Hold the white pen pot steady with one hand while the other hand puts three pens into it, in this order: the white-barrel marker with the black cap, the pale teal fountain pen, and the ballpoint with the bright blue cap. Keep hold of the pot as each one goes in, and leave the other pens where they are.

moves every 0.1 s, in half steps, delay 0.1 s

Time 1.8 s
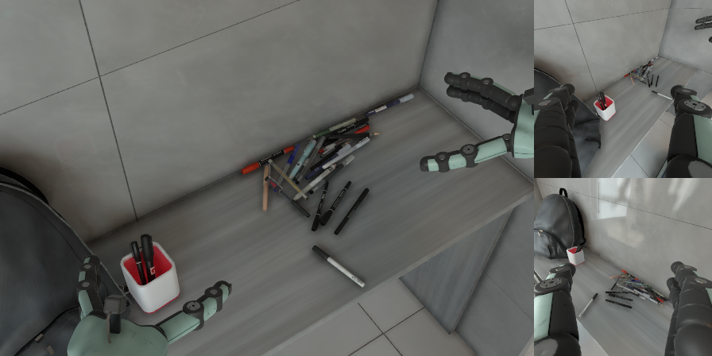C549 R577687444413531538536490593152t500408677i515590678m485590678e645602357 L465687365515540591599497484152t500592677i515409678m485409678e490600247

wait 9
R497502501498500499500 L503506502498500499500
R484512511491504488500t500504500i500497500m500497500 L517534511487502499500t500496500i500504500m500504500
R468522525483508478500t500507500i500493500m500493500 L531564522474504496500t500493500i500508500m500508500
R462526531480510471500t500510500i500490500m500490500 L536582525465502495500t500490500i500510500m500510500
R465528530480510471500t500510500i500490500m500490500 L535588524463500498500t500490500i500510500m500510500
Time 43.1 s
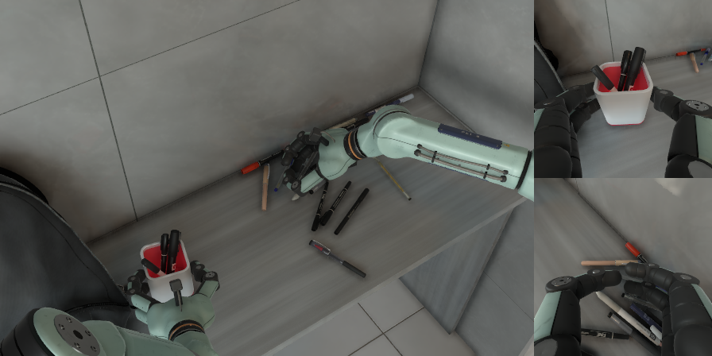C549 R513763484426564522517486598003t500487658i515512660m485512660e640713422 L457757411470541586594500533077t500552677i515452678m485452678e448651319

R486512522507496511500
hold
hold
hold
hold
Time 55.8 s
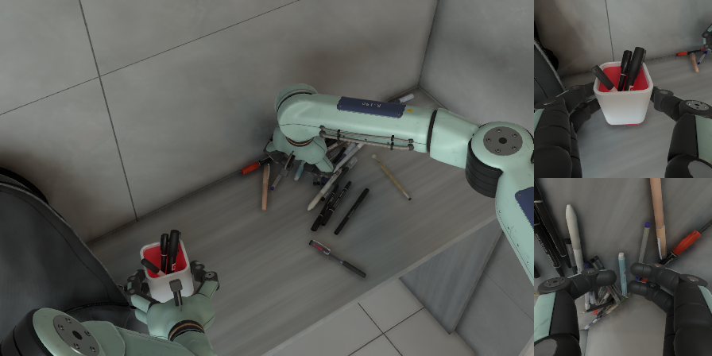C549 R521766491505593537412487545018t500479658i515519660m485519660e596690425 L456757411470541586594500533077t500552677i515452678m485452678e448651319

hold
hold
hold
R499512502500504500500
R496524502501508503500
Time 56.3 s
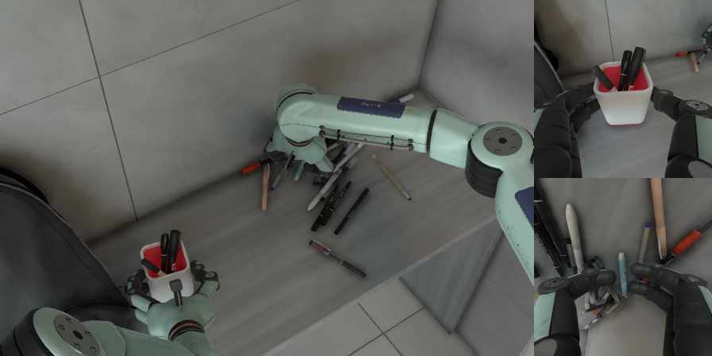C549 R521766491505593537412487545018t500479658i515519660m485519660e596690425 L457757411470541586594500533077t500552677i515452678m485452678e448651319

R495526504501508503500
R498520503
R499514502502502501500
R500512500
R500510500
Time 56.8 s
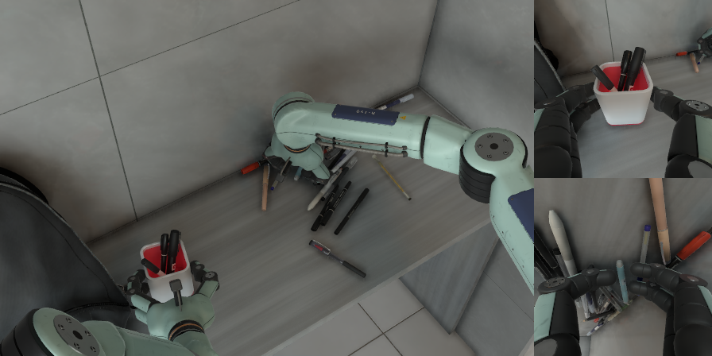C549 R520771491505593537414485550018t500479658i515519660m485519660e594693425 L456757411470541586594500533077t500552677i515452678m485452678e448651319

R500510500
Rt500500501
Rt500500501
R502508501499500502500
Rt500500501
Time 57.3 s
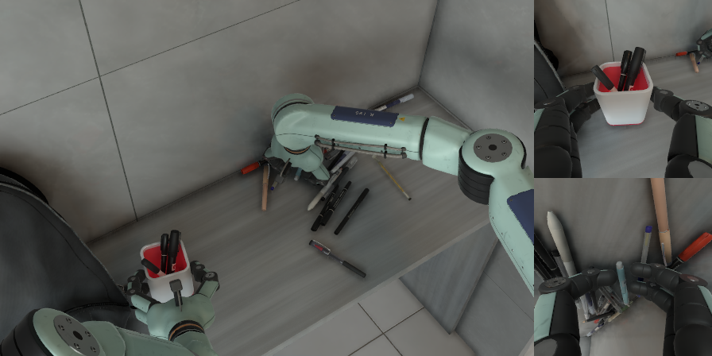C549 R520772491506593537414485550017t500480658i515519660m485519660e594693425 L457757411470541586594500533077t500552677i515452678m485452678e448651319

hold
R500508500t500501501i500498500m500498500
Rt500505501i500495500m500495500
hold
Rt500504500i500495500m500495500
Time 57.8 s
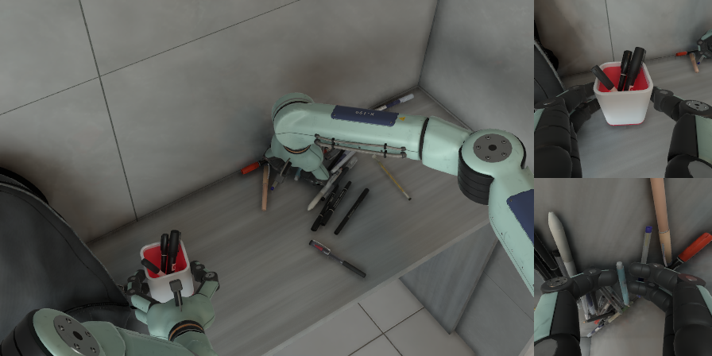C549 R520772491506593536414486550011t500483658i515517660m485516660e594693425 L456757411470541586594500533077t500552677i515452678m485452678e448651319

Rt500503500i500495500m500495500
R502508501t500503500i500495500m500495500
Rt500503501i500495500m500495500
Rt500499500i500499499m500498500
Rt500500499i500497498m500500499
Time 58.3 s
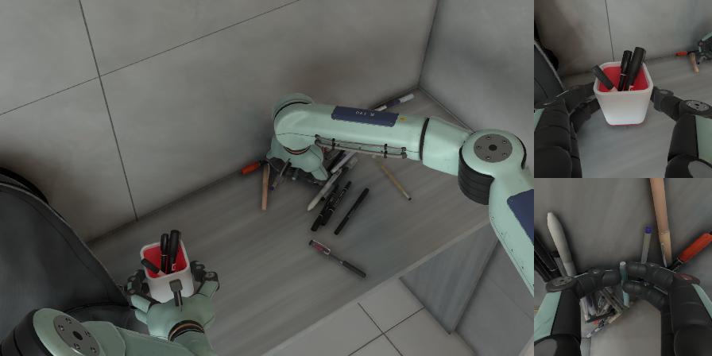C549 R520772491505593537414485550002t500487659i515513661m485509660e594693425 L456757411470541586594500533077t500552677i515452678m485452678e448651319

Rt500502498i500496497m500499499
Rt500504498i500495497m500498498
hold
Rm500498499
Rt500504498i500494497
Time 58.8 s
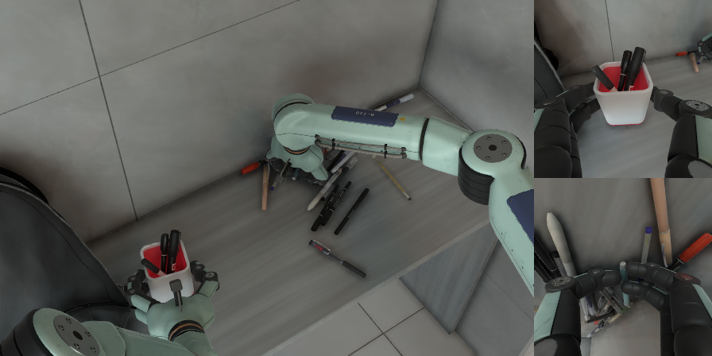C549 R520772491505593537415485550001t500487658i515513661m485508658e594693425 L456757411470541586594500533077t500552677i515452678m485452678e448651319

hold
R501506498
R497506489
R495506478
R493506470
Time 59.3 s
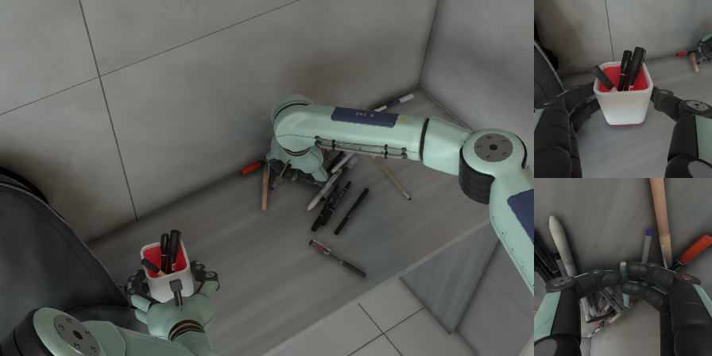C549 R520772490505593537414485550000t500487658i515514661m485507658e594693425 L457757411470541586594500533077t500552677i515452678m485452678e448651319

R492504467e508502503
R491502469
R491502469
R491502469
R491502469
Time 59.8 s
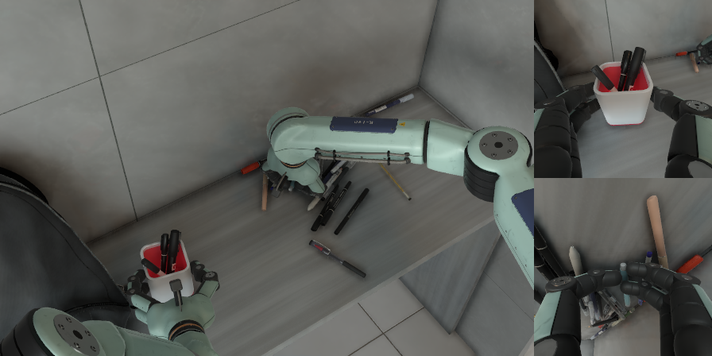C549 R518773482505593537415485550000t500487658i515513661m485507658e596692425 L456757411470541586594500533077t500552677i515452678m485452678e448651319

R491502469 Lt500484498i500511499m500511499
R491502466
R490502463
R489502460
R489502458
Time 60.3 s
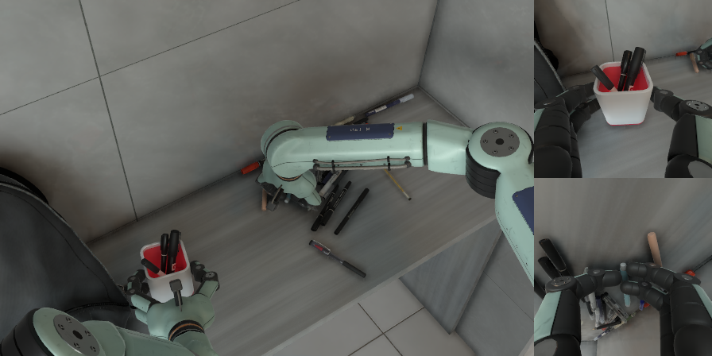C549 R515773473505593537415484550000t500487658i515513661m485507658e596690425 L456757411470541586594500533077t500552677i515452678m485452678e448651319

R488502455
R487502452e494498499
R486502451
R486502451
R487502449
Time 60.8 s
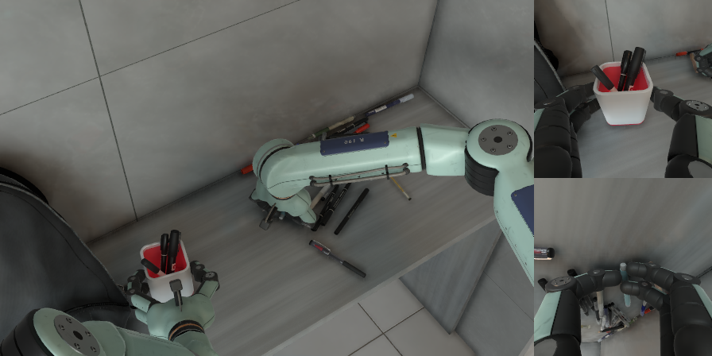C549 R512773462505593537415484550000t500487658i515513661m485507658e595688425 L456757411470541586594500533077t500551677i515452678m485452678e448651319

R488502450
R490502456
R494502472
R497502489
R499502497
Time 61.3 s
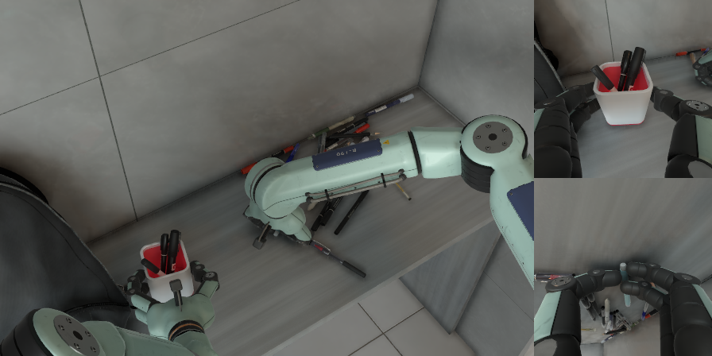C549 R509773452505593537415484550000t500487658i515513661m485507658e592685424 L456757411470541586594500533077t500551677i515452678m485452678e448651319

hold
Rt500503499i500495497
R500500500t500501500i500498499
R500498500498500499500t500499500i500501500
R501500503486494500500m500501500
R501502506473488502500i500502500m500502500e519528507
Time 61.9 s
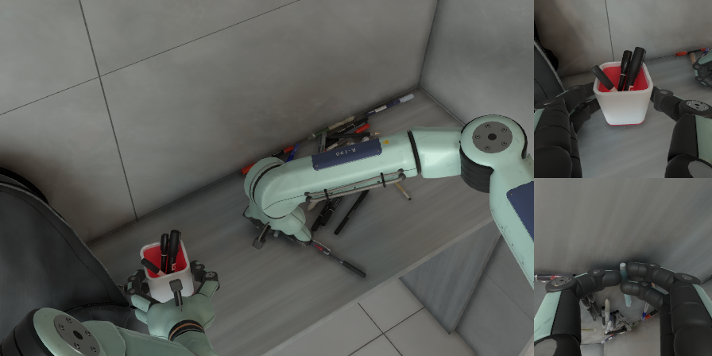C549 R509773452505593536415485550001t500487658i515513660m485507658e591685424 L457757411470541586594500533077t500552677i515452678m485452678e448651319

R501502510467486503500t500498500i500502500
R499502509467484503500t500496500i500504500m500505500
R499504506469484504500t500493500i500506500m500513502
R500508507475488503500m500516503
R501510506482492503500i500502500m500516505
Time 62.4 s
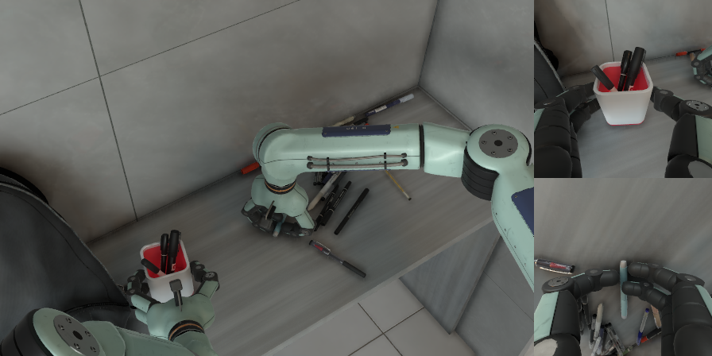C549 R509773453500599510409495541009t500482658i515518661m485510656e595691425 L456757411470541586594500533077t500551677i515452678m485452678e448651319

R501514503488496500500m500513506
R502514501494498499500t500499501
Rm500498501
R500504500500500500500
Ri500501500m500496501
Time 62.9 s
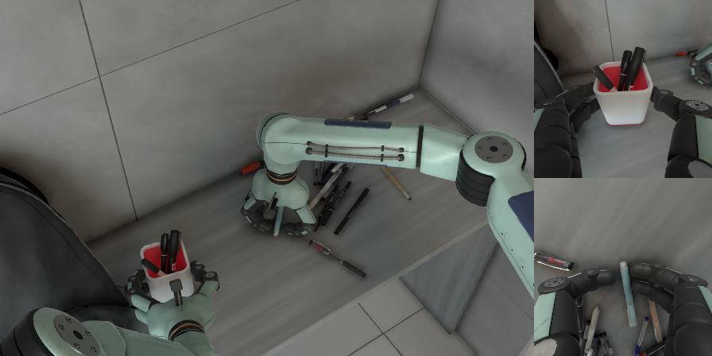C549 R509774453499600500407499537021t500479658i515520660m485524660e594695425 L457757411470541586594500533077t500551677i515452678m485452678e448651319

R503504499
Rt500501500i500498500m500498500
Rt500504500i500495500m500496500
Rm500495500
Rt500504500i500495500m500495500
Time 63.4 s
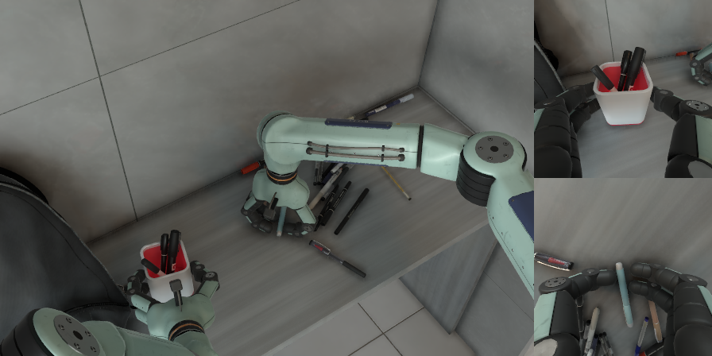C549 R509774453498600500407498537017t500480658i515518660m485520660e594695425 L456757411470541586594500533077t500551677i515452678m485452678e448651319

Ri500495500m500495500
Rt500503500i500495500m500495500
Ri500495500m500495500
Rt500499500i500499500m500500501
Rt500502499i500498499m500498499
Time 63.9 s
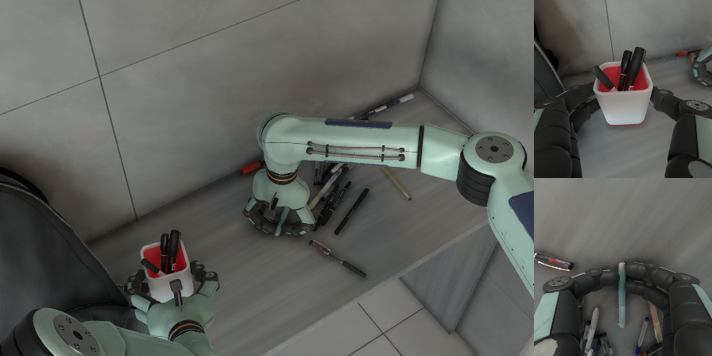C549 R509774453498600500407498537007t500483658i515512660m485514660e594695425 L456757411470541586594500533077t500551677i515452678m485452678e448651319

Rt500506497i500496497m500496497
Rt500508495i500494496m500494496
Rt500507496
Rt500508496i500493497m500494497
Rm500494498
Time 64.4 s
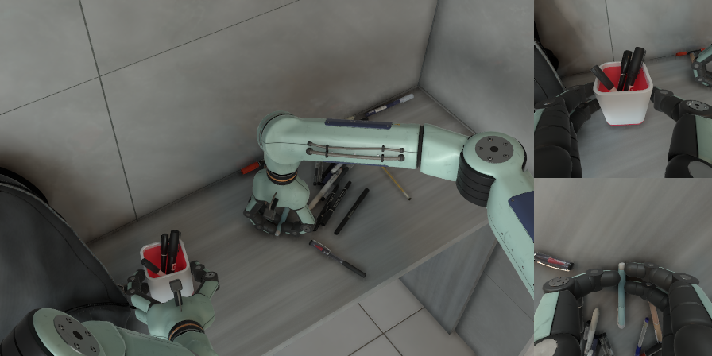C549 R509775453498600500407498537004t500485657i515511659m485513659e594695425 L456757411470541586594500533077t500551677i515452678m485452678e448651319

hold
hold
R500498500
R500494500
R499488502
R499482502
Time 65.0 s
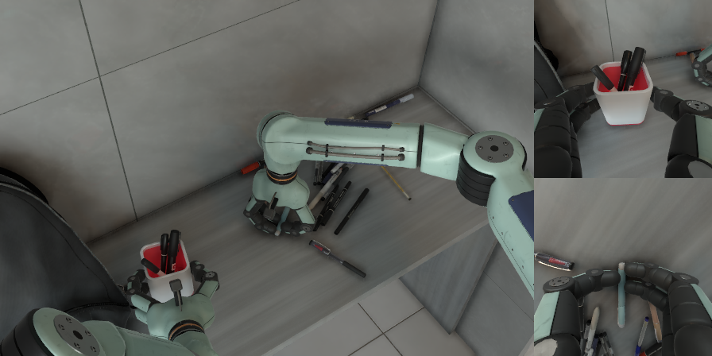C549 R509774453499600500407499537004t500485657i515511660m485513660e594694425 L456757411470541586594500533077t500551677i515452678m485452678e448651319

R500478500
R501476498m500493497
R500472500
R500472500
R500482500
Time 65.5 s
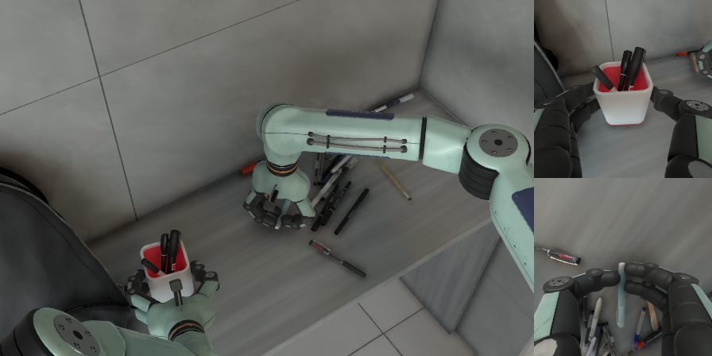C549 R509768453498600501407498537004t500485657i515511660m485512660e594690425 L456757411470541586594500533077t500551677i515452678m485452678e448651319

R500494500
hold
hold
R498466499493504507500e512496503
R495432497484510514500
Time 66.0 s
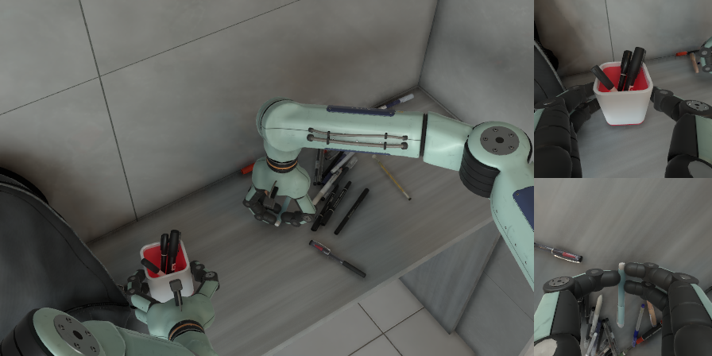C549 R509766453498600500407498537004t500485657i515511660m485512660e594689425 L456757411470541586594500533077t500551677i515452678m485452678e448651319

R485416493480514521500
R472418485479514522500
R457418478476514523500
R449416473475514525500
R445416471475516525500
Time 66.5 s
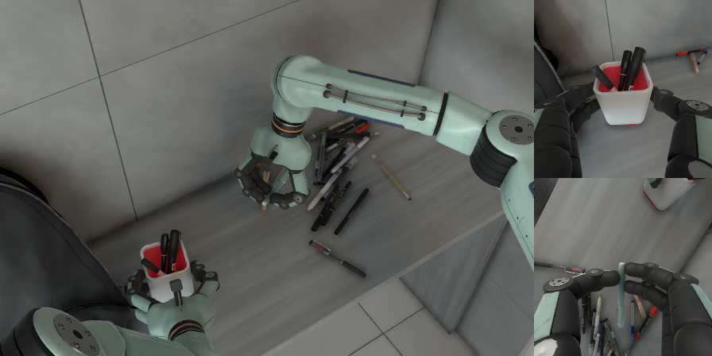C549 R501744449478596483414489550004t500485657i515511660m485512660e598683425 L457757411470541586594500533077t500551677i515452678m485452678e448651319

R445416471475516525500
R445418471475516525500
R445418471475516525500
R444420470475514525500
R445424468474514526500
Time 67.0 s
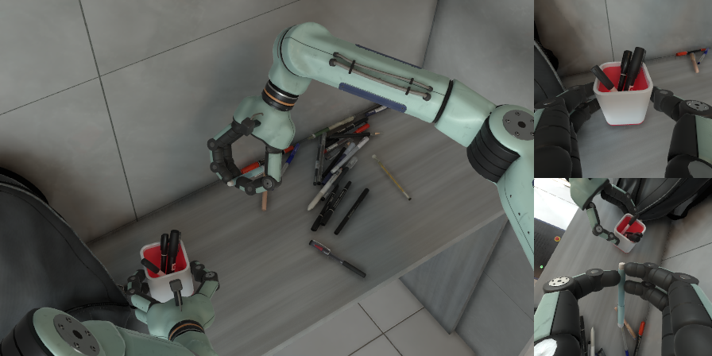C549 R486721441454583468426484565004t500485657i515511660m485512660e596679424 L456757411470541586594500533077t500551677i515452678m485452678e448651319

R445438468474516526500e500528504
R446454469475516525500e500554504
R445476468475516525500
R445490468474516526500
R445498468474516526500
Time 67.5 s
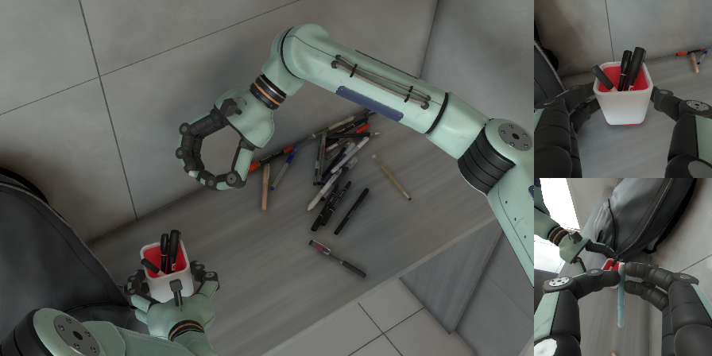C549 R470708432433561459439485578004t500485657i515511660m485512660e595687425 L456757411470541586594500533077t500551677i515452678m485452678e448651319

R445504468474516526500
R445506468476516527500
R445506468477518526500
R444508465475518525500
R446508466475516525500
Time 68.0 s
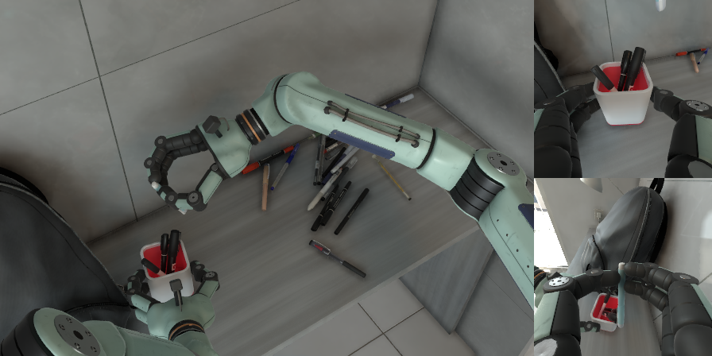C549 R455708423415534460454492589004t500485657i515511660m485512660e595705425 L457757411470541586594500533077t500551677i515452678m485452678e448651319

R452516470479514522500
R463524477483512520500e492564483
R476536485489508514500
R488548493493504507500
R497558498
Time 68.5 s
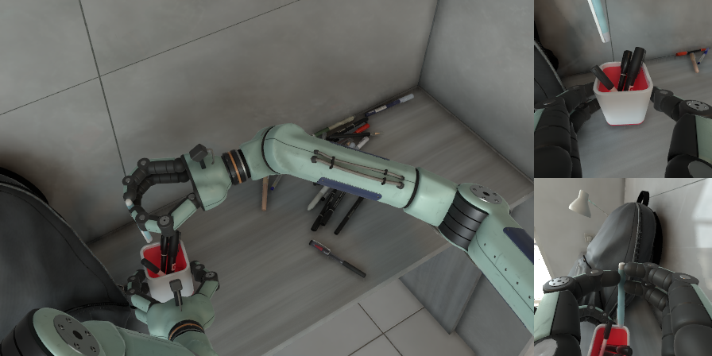C549 R444713417407514465464500593004t500485657i515511660m485512660e593722421 L456757411470541586594500533077t500551677i515452678m485452678e448651319

R503560502499502502500
R507556504
R505552503
R503546502
R503544502
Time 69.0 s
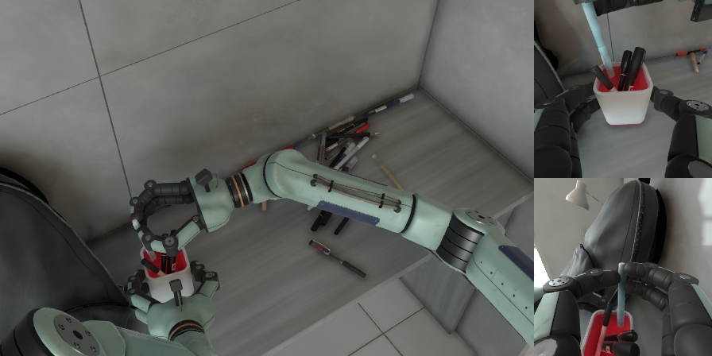C549 R445728418407512465465500594004t500485657i515511660m485512660e593734416 L456757411470541586594500533077t500551677i515452678m485452678e448651319

R505540503
R503542502
R503540502
R503538502
R503522502
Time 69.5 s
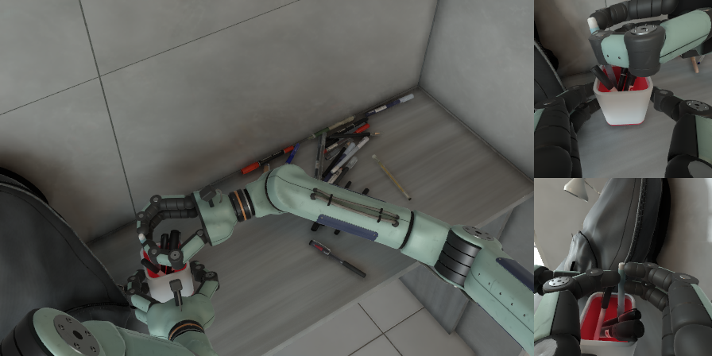C549 R446739419407512465465500594004t500485657i515511660m485512660e594741413 L456757411470541586594500533077t500551677i515452678m485452678e448651319

hold
R500500500
hold
Rt500506498i500494498m500494497
Rt500502499i500498499m500498499
Rt500500499i500501500m500501500
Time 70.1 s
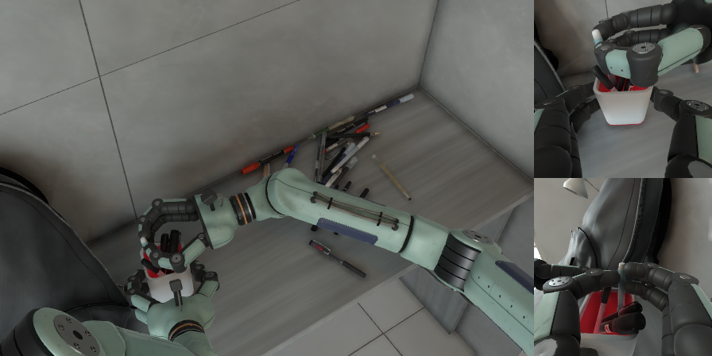C549 R446742419407512465465500594004t500485658i515511660m485512660e594743412 L456757411470541586594500533077t500551677i515452678m485452678e448651319

Rt500499499
Rm500501500
Rt500499500i500501500m500501500
Rt500497500i500503500m500503500
Rt500493501i500509500m500507500
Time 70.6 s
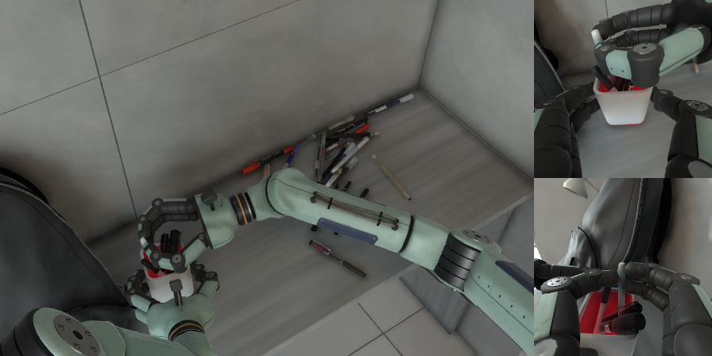C549 R446741419407512465465500594008t500483658i515512660m485514660e594743412 L456757411470541586594500533077t500551677i515452678m485452678e448651319

Rm500507500
Rt500497501
hold
hold
hold
